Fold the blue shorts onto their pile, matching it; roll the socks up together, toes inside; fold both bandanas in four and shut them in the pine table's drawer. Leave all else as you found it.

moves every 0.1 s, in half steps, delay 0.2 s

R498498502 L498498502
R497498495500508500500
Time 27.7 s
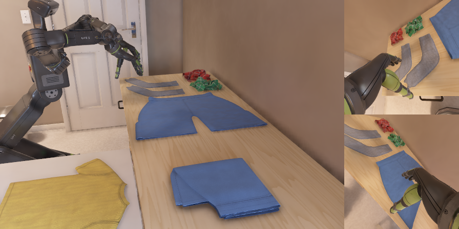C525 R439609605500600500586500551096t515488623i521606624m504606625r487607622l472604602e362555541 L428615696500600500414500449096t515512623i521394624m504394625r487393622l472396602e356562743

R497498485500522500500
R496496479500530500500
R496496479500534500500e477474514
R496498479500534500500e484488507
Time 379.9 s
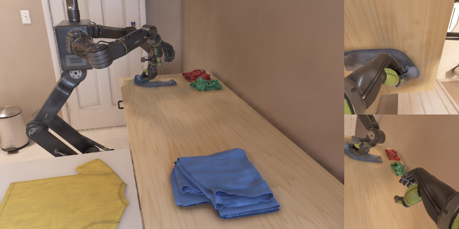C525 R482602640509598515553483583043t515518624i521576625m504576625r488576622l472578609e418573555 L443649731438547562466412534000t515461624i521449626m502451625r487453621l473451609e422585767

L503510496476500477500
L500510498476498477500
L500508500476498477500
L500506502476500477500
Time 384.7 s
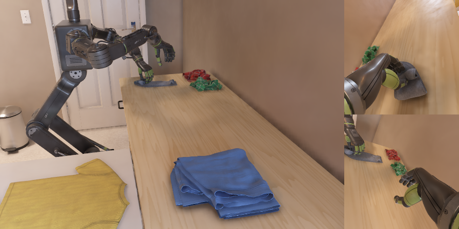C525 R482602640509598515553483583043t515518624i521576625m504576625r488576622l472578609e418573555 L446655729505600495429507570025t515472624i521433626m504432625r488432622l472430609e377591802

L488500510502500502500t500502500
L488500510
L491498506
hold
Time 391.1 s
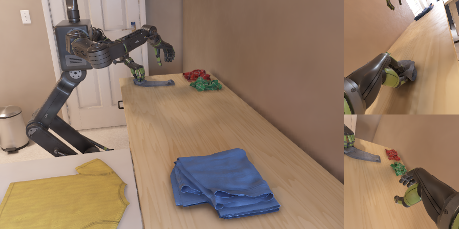C525 R482602640509598515553483583043t515518624i521576625m504576625r488576622l472578609e418573555 L436656739530590470436543564004t516466625i523447626m504447626r487451622l472451610e351590806

Lt505460480m501513493
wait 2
L499498496505500505500
L500496498508498510500
L502492498508496510500
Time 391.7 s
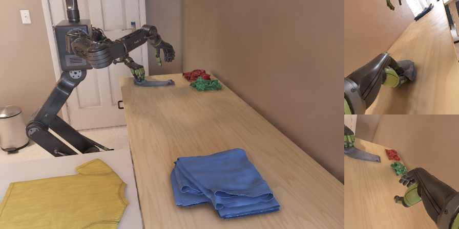C525 R482602640509598515553483583043t515518624i521576625m504576625r488576622l472578609e418573555 L436656739530590470436543564004t515466625i521447626m505447626r487451622l472451610e351590806

L502492498510498510500
L502492498512498511500e524476503
L504488499515494517500e522486501
L509484496520492523500m500513494
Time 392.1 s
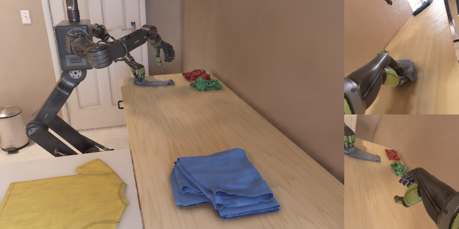C525 R482602640509598515553483583043t515518624i521576625m504576625r488576622l472578609e418573555 L436655738524594476433534566004t515466625i521447626m505447626r487451622l472451610e357583807

L511482494524492523500
L512480492523492525500
L511482494521492525500
L511484494519490524500m499513493
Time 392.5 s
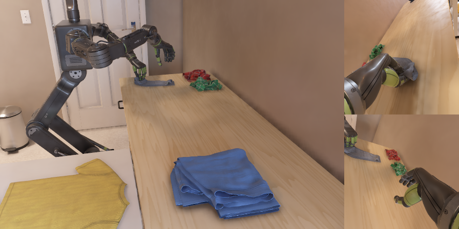C525 R482602640509598515553483583043t515518624i521576625m504576625r488576622l472578609e418573555 L437653738511599490426515566003t515466625i521448626m506448626r487452622l472451610e363582807

L512484492519488526500
L514482493519488526500i498524488
L514484493519488526500
L516486491519488526500
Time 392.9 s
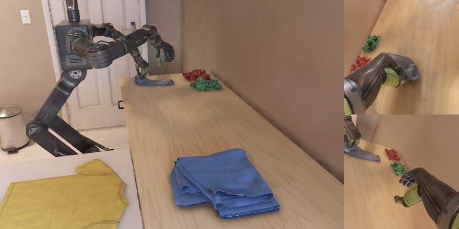C525 R482602640509598515553483583043t515518624i521576625m504576625r488576622l472578609e418573555 L439650737492600505421491561003t515466625i521448626m504448626r487452622l472451610e375582805

L516488491519488524500
L514490493517488524500
L513492495515486526500
L513494495515486528500e559488463
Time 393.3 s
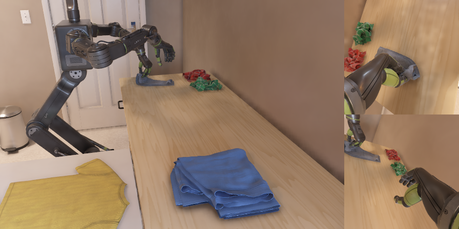C525 R482602640509598515553483583043t515518624i521576625m504576625r488576622l472578609e418573555 L442647736472594517420467551003t515466625i521448626m503448626r487452622l472451610e389581799

L515494495515484528500
L513496495513484527500
L513498495511484527500
L513498497513484527500
